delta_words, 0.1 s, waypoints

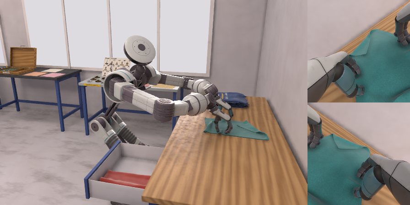R 495 764 1686, 1 100 0, 95 -1 -30, 37, tips 21 27 153, 30 85 155, 6 85 155. L 563 764 1904, 1 100 0, -95 1 30, 40, tips 21 -27 154, 30 -88 154, 5 -87 155. Base. Camera 1587, 0 31 95, 100 0 0

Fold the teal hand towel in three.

R down 5 tipaway 0 close 12t501506500i500492500m500493500 L down 5 close 13t501493500i500507501m500507500 B500500500
